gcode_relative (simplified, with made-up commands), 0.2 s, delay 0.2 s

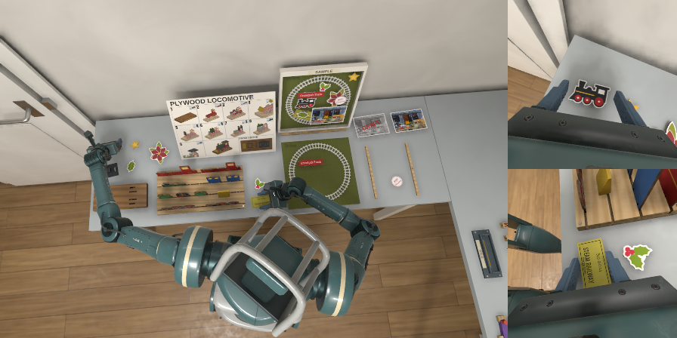R 325 48 17, -20 59 -78, 95 33 1, 48. L 448 746 51, 57 26 -78, 41 -91 0, 84. Base. Camera 40 20 1398, 29 6 -96, 18 -98 -1

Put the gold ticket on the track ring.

T1 G91 G1 X0.2 Y-0.5 Z3.8 A0.0 B0.0 C-0.3 S41.7
